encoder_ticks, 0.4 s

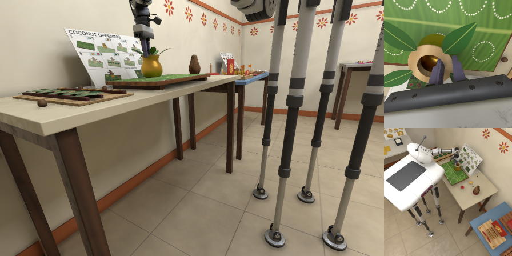R joints -52 99 88 101 80 90 137, 745 9 918, -2 -1 -100, 10 99 -1, 19. Torso joints 600. Base. Camera 409 907 866, 14 -93 -33, -99 -14 -5
1455,3173,3055,3196,2959,3074,3607,19,600,0,0,2048

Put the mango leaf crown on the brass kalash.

1455,3173,3056,3199,2961,3073,3604,36,600,0,0,2048
